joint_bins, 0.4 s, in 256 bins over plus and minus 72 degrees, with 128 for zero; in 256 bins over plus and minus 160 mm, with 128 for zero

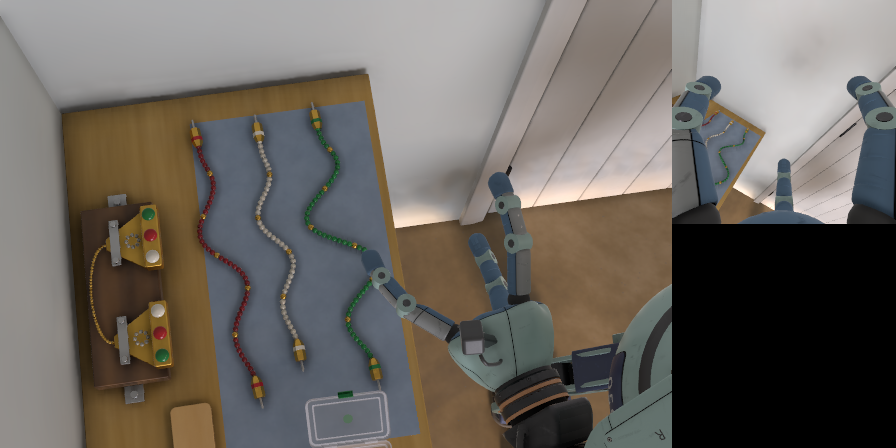R joints -24 -11 142 -84 93 -127, 290 -138 381, 28 -95 -10, -96 -28 -4, 139, tips 0 -78 147, 67 39 147, -67 39 147. Torso joints 227. Base. Camera 430 125 1299, -4 -29 -96, -99 10 1

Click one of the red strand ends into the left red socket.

133 139 113 140 128 143 192 128 134 128 118 123 128 138 123 128 128 128 128 128
